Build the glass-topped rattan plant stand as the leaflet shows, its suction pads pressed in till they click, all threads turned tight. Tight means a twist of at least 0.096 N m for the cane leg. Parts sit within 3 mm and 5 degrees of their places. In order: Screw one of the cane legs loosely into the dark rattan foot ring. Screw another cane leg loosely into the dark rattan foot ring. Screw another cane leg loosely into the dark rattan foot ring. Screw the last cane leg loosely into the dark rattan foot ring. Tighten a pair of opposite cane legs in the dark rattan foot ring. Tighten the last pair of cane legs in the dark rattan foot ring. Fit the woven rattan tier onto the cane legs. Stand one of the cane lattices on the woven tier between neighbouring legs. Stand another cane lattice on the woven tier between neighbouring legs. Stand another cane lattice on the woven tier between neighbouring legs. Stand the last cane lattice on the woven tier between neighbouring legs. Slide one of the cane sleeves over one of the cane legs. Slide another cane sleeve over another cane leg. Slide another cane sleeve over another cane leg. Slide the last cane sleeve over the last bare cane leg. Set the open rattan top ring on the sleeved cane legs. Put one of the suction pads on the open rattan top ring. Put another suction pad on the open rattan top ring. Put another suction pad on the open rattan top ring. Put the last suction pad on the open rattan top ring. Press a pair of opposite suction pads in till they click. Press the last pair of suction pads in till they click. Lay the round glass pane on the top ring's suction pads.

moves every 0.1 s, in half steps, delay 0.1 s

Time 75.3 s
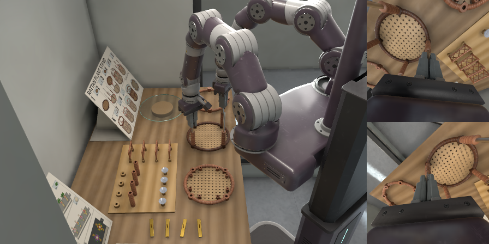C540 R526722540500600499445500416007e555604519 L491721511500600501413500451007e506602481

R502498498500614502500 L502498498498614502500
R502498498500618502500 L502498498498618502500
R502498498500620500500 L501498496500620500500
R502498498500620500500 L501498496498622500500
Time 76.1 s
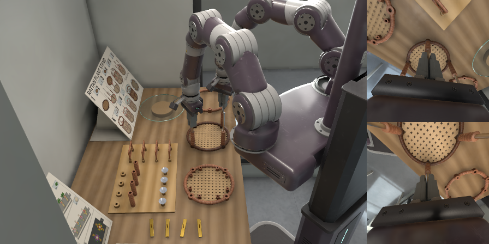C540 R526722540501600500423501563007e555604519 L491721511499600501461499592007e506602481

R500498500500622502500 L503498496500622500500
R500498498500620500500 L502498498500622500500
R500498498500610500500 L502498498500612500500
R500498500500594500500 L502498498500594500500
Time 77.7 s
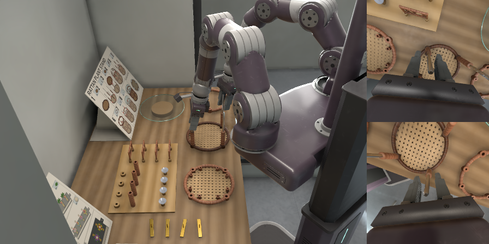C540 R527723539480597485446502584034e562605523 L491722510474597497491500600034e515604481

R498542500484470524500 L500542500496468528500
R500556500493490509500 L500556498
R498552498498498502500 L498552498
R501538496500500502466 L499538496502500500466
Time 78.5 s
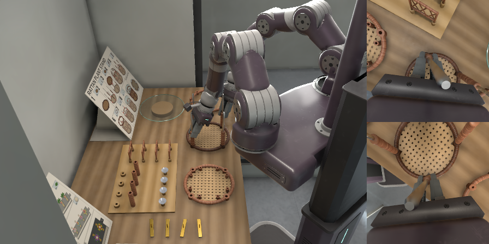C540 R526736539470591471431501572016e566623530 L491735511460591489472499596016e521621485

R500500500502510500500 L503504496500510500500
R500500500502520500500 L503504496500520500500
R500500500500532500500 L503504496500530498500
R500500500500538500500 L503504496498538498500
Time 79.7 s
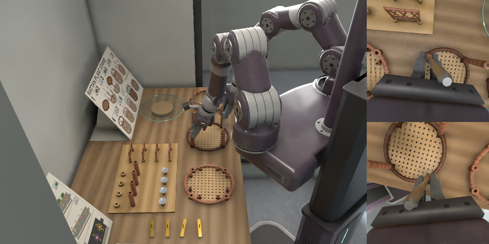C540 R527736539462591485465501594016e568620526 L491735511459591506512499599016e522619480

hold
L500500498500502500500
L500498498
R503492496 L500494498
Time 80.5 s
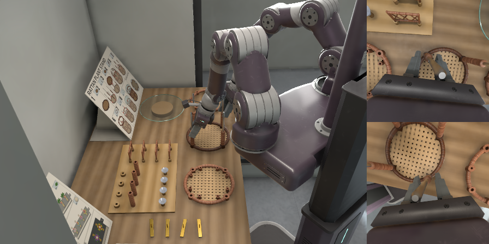C540 R526732540462591486466500594034e569617525 L491731511459591507514499599034e522616479

R501426496505500483500 L503426496497500481500
R500424498509500469500 L503424496495500467500
R498428498512500461500 L498428498492498458500
R498430498515500458500 L496430497493498456500
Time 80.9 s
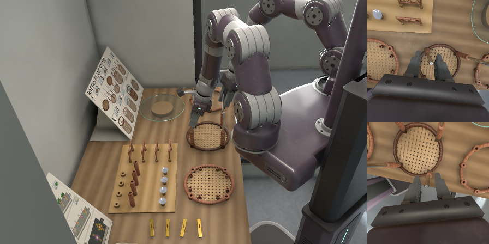C540 R527717540475596490467501594034e566601523 L492716511473596505514499599034e518601478

R500434498514498462500 L500434498494500461500
R504438501513500470500 L504438499497500467500
R506446501509500481500 L506444499
R504452501503494492500 L508448501501492492500
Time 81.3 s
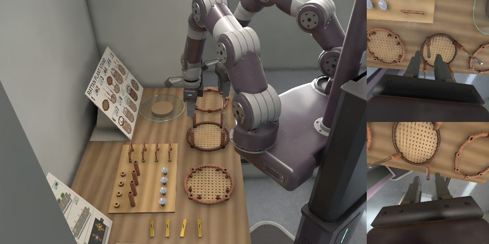C540 R526704540499600499466500594034e560589517 L491703510498600501513500599034e509587477

R505444507500474498500 L514442504500470498500
R506436513500450500500 L521438509500444500500
R507454519500420500500 L530456513498416500500
R508480526500400498497 L538482516500396498497
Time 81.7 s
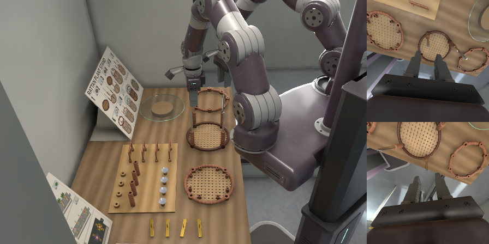C540 R527692542500600500443500582034e563582514 L494691512499600501485499599034e512579472

R508498528500392498500 L540500518500386498500
R508504530500390500500 L540506518500384500500
R510506528500390500500 L542506517500384500500
R510504526502388500500 L544506517502384500500
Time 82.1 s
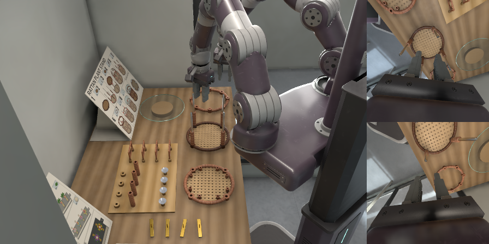C540 R529692548500600499400500509031e565583518 L503691516499600500412499548031e518579475

R510504526502388500500 L542506515502384498500
R510506526502388500497 L540506514500384498497
R510506528502388500497 L540506516500384498500
R508504528502390500500 L542506519500384500500
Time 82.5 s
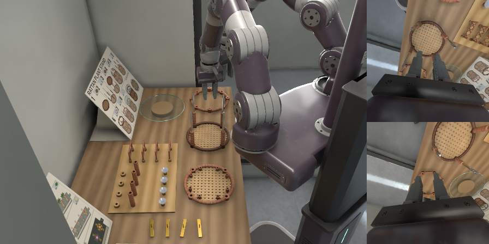C540 R531693553500600499418500442028e566584520 L511692519499600500403499477028e521580476

R508504528502390500500 L542506517502384500500
R510504528500388498500 L540504516502384500500
R510504526502388498500 L540504514502382500500
R508504528502390500500 L540506516500382498497
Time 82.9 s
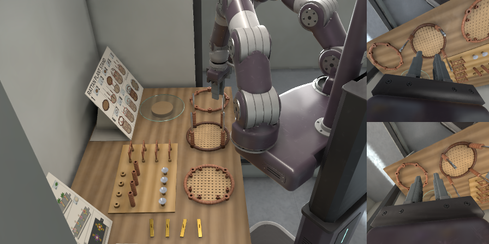C540 R532695560500600499485499401028e566587524 L519694523499600500452500412028e526582479

R508506526502390500500 L540506516502384498500
R508504528502390500497 L540506516502386500500
R510504526502388500500 L542506515502384500500
R508504526500388500500 L542506517502384500500
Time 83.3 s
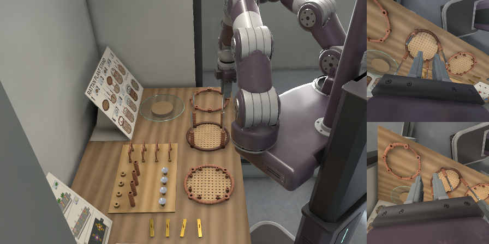C540 R534696566500600499568499427025e568590528 L529696527499600500543501410025e532585482

R508504526502388500500 L540504516502386500500
R508506528502390500500 L536504514502396498500
R508504526502392500500 L527504508500420498500
R508504524502400500500 L517500505500448500500
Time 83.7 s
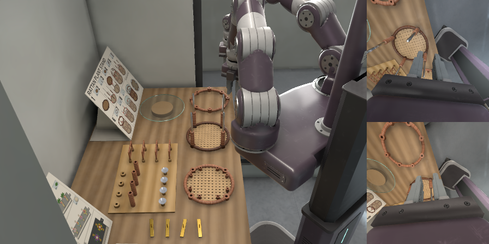C540 R536698572500600499600500497025e569593532 L537697530500600500592501461025e536587484

R505500517502424500500 L508498501500476500500
R503500509502452500500
R500498502502478500500
L498498498502500500500
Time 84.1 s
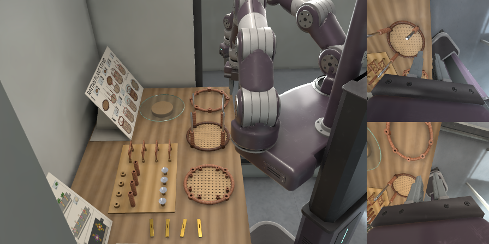C540 R537698575500600499594500535025e569595533 L538697531500600500596500471025e537588484

R500498498
R500498498500500500500
hold
hold
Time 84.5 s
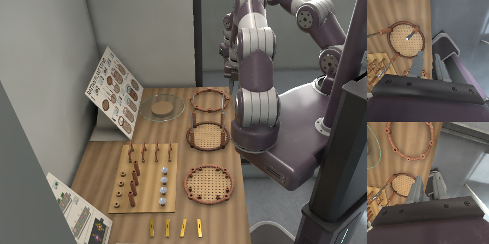C540 R537698575500600499593500536025e569595533 L537697531499600501596501471025e537588484

hold
R501498496
R499498496 L501498496
hold
L499498496
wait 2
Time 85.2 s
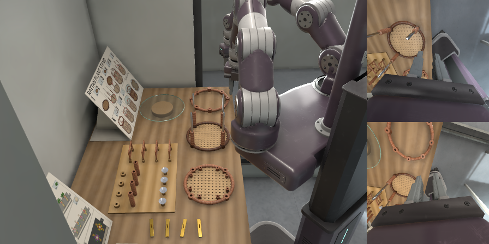C540 R537698575500600499593500536025e569595533 L537697531499600501596501471025e537587484

hold
B499499503
B498495512
B497489525
B495483538
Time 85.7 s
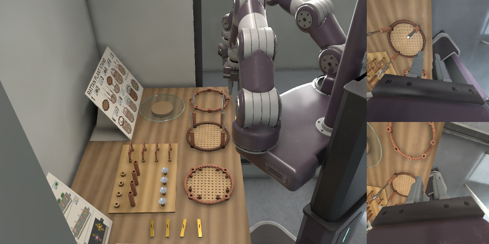C540 R535698574500600499592500538025e569595533 L536697530500600501596501473025e537587483

B493477549
B492473559
B491469568
B491467574
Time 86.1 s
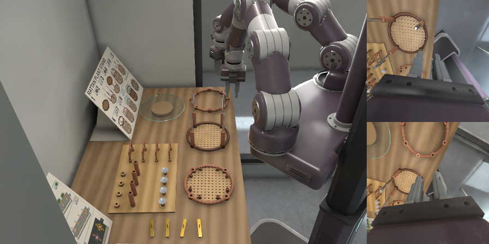C540 R524698570500600499586500552025e564595534 L533697526499600501599501488025e540587481

B491465578
R500498498 B490464581
B490464581
B490464579
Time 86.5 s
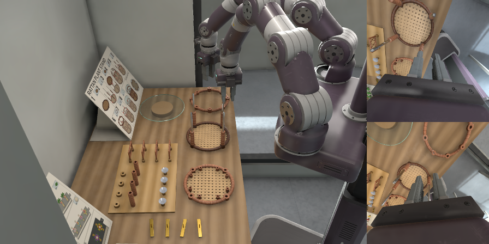C540 R508698558500600499570500572025e555595533 L527697518499600501599501513025e546587475

B491466574
B492470566
B493473560
B493478550
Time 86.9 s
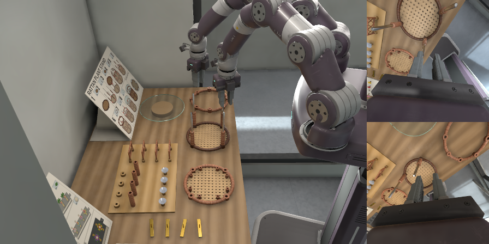C540 R499698548500600499556500583025e550595532 L525697512499600500595501531025e550587474

B495483537
B496489524
B498495512
hold
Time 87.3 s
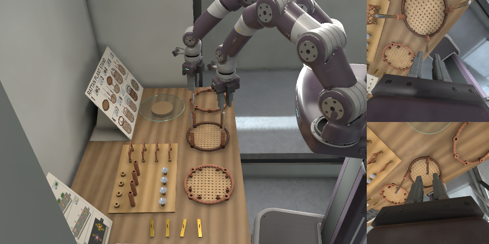C540 R495698542500600499547500588025e546595531 L524697509499600500592501540025e553587472

hold
hold
hold
hold
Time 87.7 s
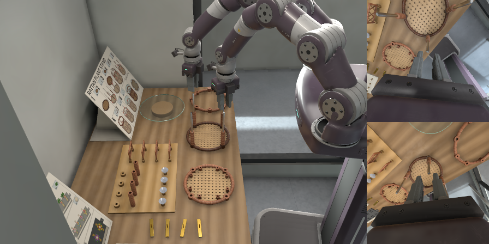C540 R494698541500600500547500588025e546595530 L524697508499600500592501540025e554587472

hold
hold
hold
R502510498 L498510498
R502524498 L498524498
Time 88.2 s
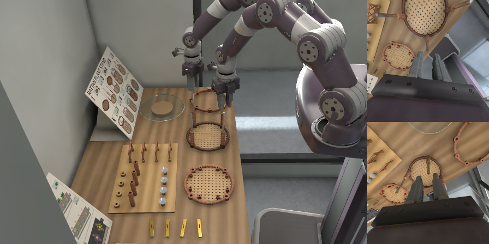C540 R494698542500600500547500588025e546595531 L524697508499600500592501540025e553588473

R500540500 L498540498
R500550500 L498550498
R500556500 L500556498
R502556500 L500554498502500500500
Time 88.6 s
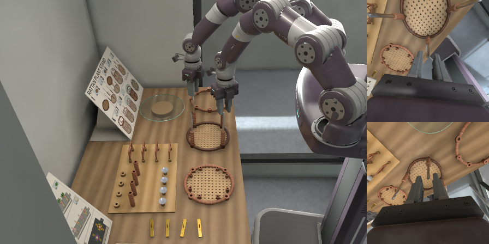C540 R494708542501600499547500588025e543602531 L523706508499600500592501540025e551595476

R502554500 L502552498
R500550498 L502550498
R500538498 L502540498
R502526498 L500526498
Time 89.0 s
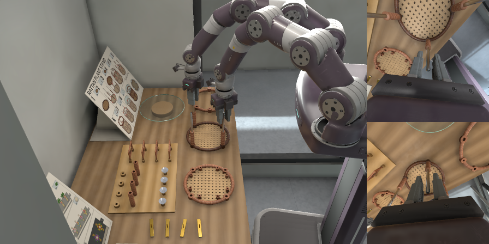C540 R494719542501600499547500588025e540610532 L523718508500600500592500540025e548603478

L501512496
R502502498500500500475 L503502496500500500475
L502498498
hold
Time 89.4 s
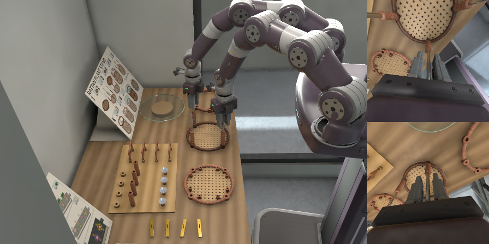C540 R494722542501600499547500588007e540612532 L523720508500600500592500540007e548605479

hold
R500498498500504500500 L500498498502504500500
R500498498500528500500 L500498498502528500500
R501498496500558500500 L500498500500558500500
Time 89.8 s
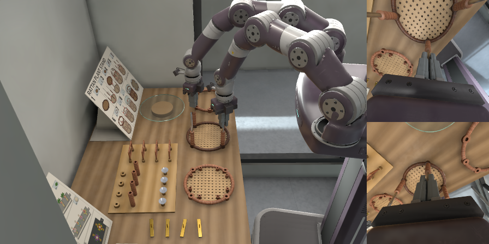C540 R494722542501600500550500587007e540612532 L523720508500600500593500537007e548605478

R501498496500590500500 L500498500500590500500
R502498498500610500500 L502498498502610500500
R502498498500618500500 L502498498502618500500
R502498498500618500500 L502498498500618500500
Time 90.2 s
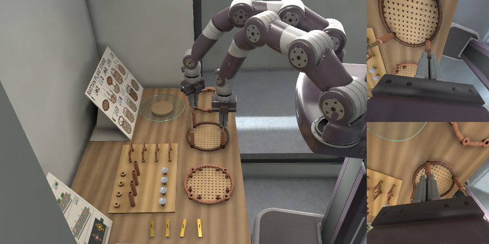C540 R494722542501600500589499546007e540612532 L523720508499600500598501482007e548605479

R502498498500620500500 L502498498500620500500
R502498498500620500500 L502498498500620500500
R502498498500622500500 L502498498500622500500
R502498498500620500500 L503498496500620500500
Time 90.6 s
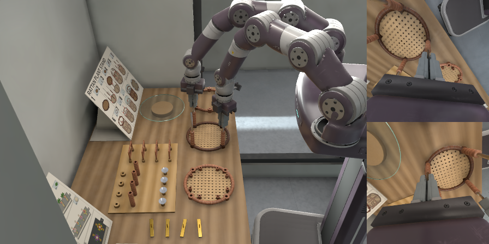C540 R494722542501600500593499463007e540612532 L523720508499600500550501414007e548605479

R500498498500622500500 L503498496500622500500
R500498498500622502500 L503498496500622500500
R500498498500620502500 L503498496500620500500
R500498498500620500500 L503498496500620500500
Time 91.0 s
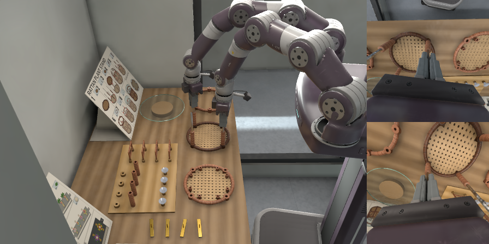C540 R494722542501600500521499402007e540612532 L523720508499600501456500410007e548605478

R500498498500620502500 L501498496500620500500
R500498498500622502500 L501498496500620500500
R500498498500620500500 L502498498500620500500
R500498498500618500500 L502498498500620500500
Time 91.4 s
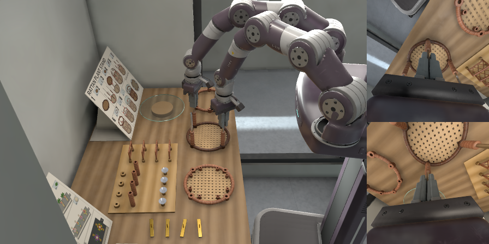C540 R494722542501600500439500421007e540612532 L523720508499600501403500475007e548605478

R500498498500620502500 L502498498500622502500
R500498498500622502500 L503498496500620502500
R500498498500622500500 L502498498500620500500
R500498498500620500500 L500498498500620500500
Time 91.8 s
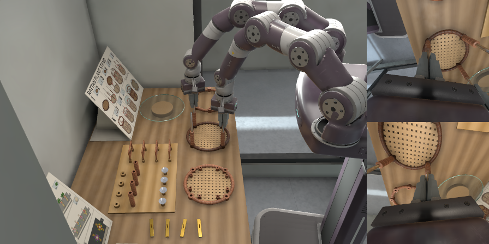C540 R494722542501600500400501496007e540612532 L523720508500600501419499558007e548605478

R500498498500618502500 L500498498500620502500
R502498498500620502500 L500498498500620502500
R502498498500622500500 L500498498500622502500
R500498498500618500500 L500498498500618502500
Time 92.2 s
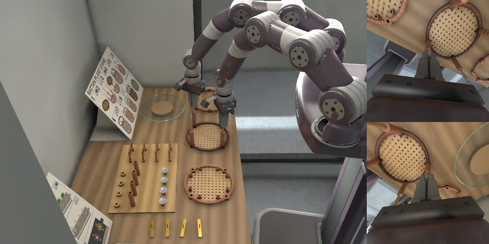C540 R494722542501600500424501565007e540612532 L523720508500600500481500598007e548605478

R503498496500602500500 L502498498500600502500
R502498498500578500500 L502498500500578500500
R502498498500544500500 L500498500500546500500
R502498498500518500500
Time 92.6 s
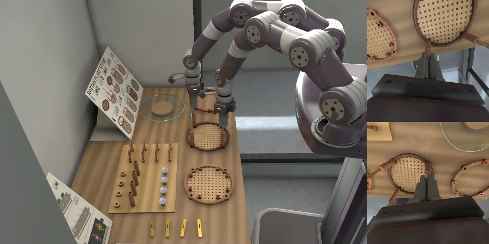C540 R494722542501600500491500600007e540613532 L523720508500600500554500584007e548605478

hold
hold
R503498496500498500517 L502498498502500502517
hold
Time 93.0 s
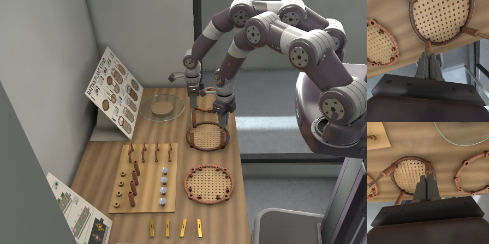C540 R494722542501600500495500600007e540612532 L523720508500600500557500582007e548605478

L503500496500500500500
hold
R500498498500496500500 L500498498500494500500
R500498498500472500500 L500498498500470500500
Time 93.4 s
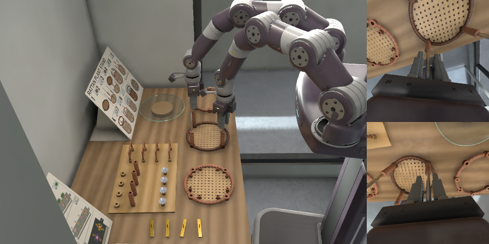C540 R494722542501600500494500600024e540612532 L523721508499600501557500582024e548605478

R502498498500442500500 L502498498500442500500
R502498498500412500500 L502498498500412500500
R502498498500390502500 L502498498500392500500
R502498498500382502500 L500498498500382500500
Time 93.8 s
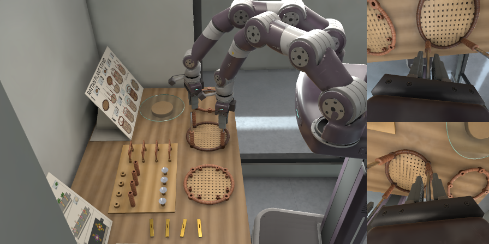C540 R494722542501600500449501586024e540613532 L523720508499600501513500599024e548605478

R502498498500378500500 L500498498500378500500
R502496498502380500500 L502498498500378500500
R500496498502378500500 L502498498500378500500
R502498498500378500500 L502498498500380500500
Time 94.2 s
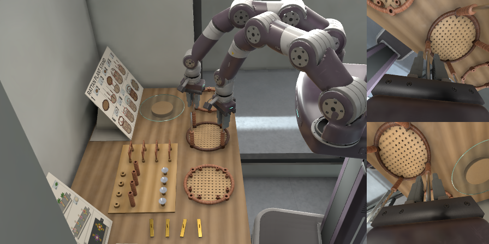C540 R494722542500600500401500517024e540612532 L523720508500600501432499574024e548605478

R502498498500380500500 L502498498500380500500
R502498498500380500500 L502498498500378500500
R500498498502380500500 L500498498500378500500
R500498498502380500500 L501498496500382500500
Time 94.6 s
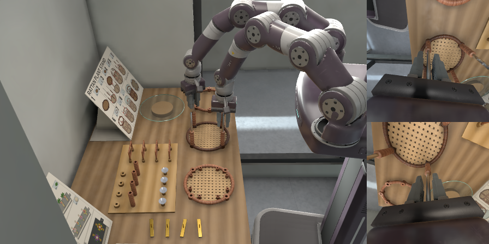C540 R494722542500600499417500444024e540612532 L523720508499600501400499506024e548605478

R502498498500380500500 L503500496500382500500
R502496498500380500500 L502498498500380500500
R502496498502380500500 L502498498500378500500
R500498498502380500500 L502498498500380500500
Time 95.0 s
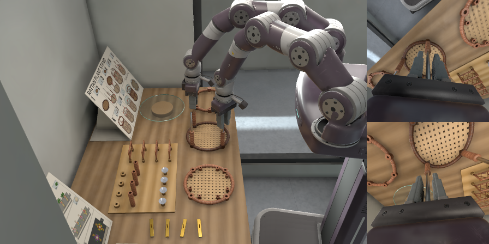C540 R494722542500600499501499400024e541612532 L523720508499600500439500421024e548605478

R502498498500380500500 L503498496502382500500
R502498498500380500500 L500498498502380500500
R502496498502380500500 L500498498500378500500
R500498498502380500500 L502498498500380500500
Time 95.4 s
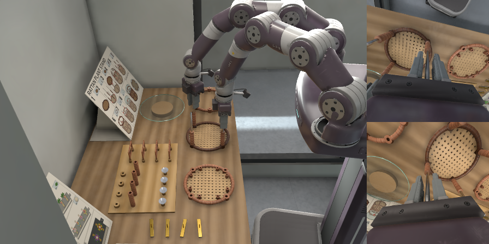C540 R494722542501600499576499435024e541613532 L523720508499600501520501402024e548605478

R500498498502378500500 L502498498500380500500
R502498498500380500500 L502498498500380500500
R502496498500380500500 L500498498500380500500
R500498498500378500500 L502498498502378500500
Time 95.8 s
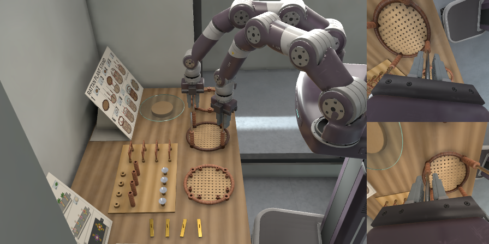C540 R494722542501600499599499516024e541613532 L523720508500600500588500452024e548605478

R500498498500382502500 L502498498502382502500
R503498496500400502500 L502498498500398502500
R502498498502420500476 L500498498500420500476
R502498498502454500500 L500498498500456500500
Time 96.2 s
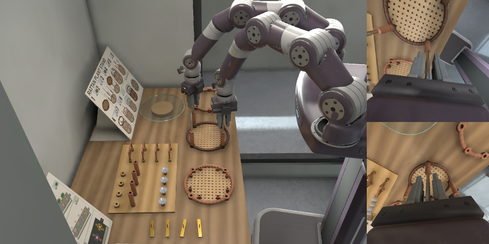C540 R494722542501600499564500577024e541613532 L523720508499600501598501521024e549605478

L501498496500484500500
hold
R502498498500506500500 L502498498500504500500
R502498498500530500500 L502498498500528500500
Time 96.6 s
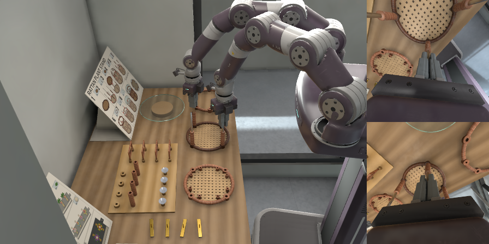C540 R494722542501600500547500588007e541613532 L523720508499600501592500540007e548605478

R502498498500558500500 L502498498500560500500
R502498498500588500500 L502500498500590500500
R502498498500610500500 L502500498500610500500
R502498498500618500500 L502500498500616500500
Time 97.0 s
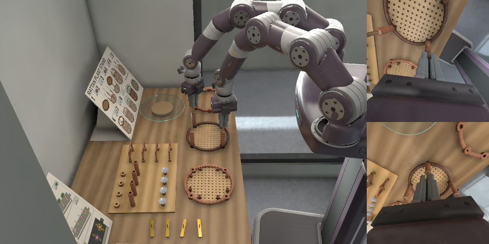C540 R494722542501600500577500564007e541613532 L523720508499600501600501502007e548605478

R502498498500620500500 L502500498500618500500
R502498498500620500500 L502500498500622500500
R502498498500620500500 L502500498500620500500
R502498498500620500500 L502500498500620500500
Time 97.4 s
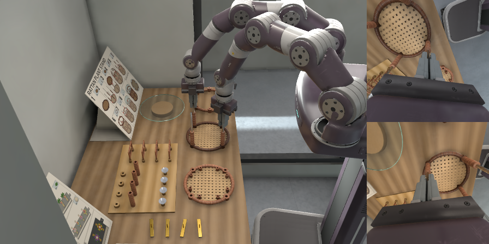C540 R494722542501600500596499474007e541613532 L523720508499600501559501419007e549605478

R502498498500622500500 L502500498500622500500
R500498498500620500500 L503500496500620500500
R501498496500620502500 L503500496500620500500
R503498496500620502500 L503500496500620500500
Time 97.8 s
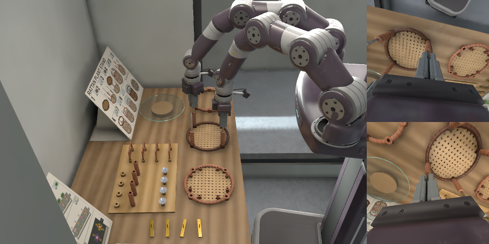C540 R494722542501600500542499409007e541613532 L523721508499600501477501403007e548606478

R502498498500620502500 L503500496500620500500
R502498498500620500500 L502500498500620500500
R500498498500622500500 L502500498500622500500
R501498496500622502500 L502500498500622500500
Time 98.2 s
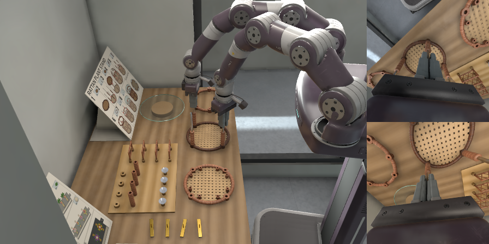C540 R494722542501600500458500409007e541613532 L523721508499600501411500455007e549606478

R500498498500620502500 L503500496500620500500
R500498498500620500500 L501500496500620500500
R502498498500620500500 L500500498500620500500
R502498498500620502500 L500500498500620500500
